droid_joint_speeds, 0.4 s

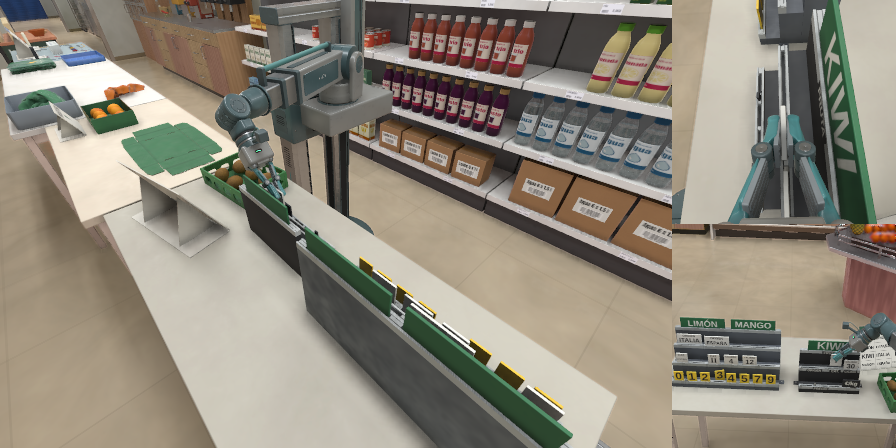R joints 70 90 41 43 43 -76 105, 391 -513 153, 70 0 -72, -1 -100 0, 4. Torso joints 649. Camera 993 -832 594, -59 50 -64, 67 75 -3

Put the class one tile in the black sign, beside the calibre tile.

[0.00, -0.03, -0.001, -0.001, 0.00, 0.04, -0.03, 1.00, 0.000]
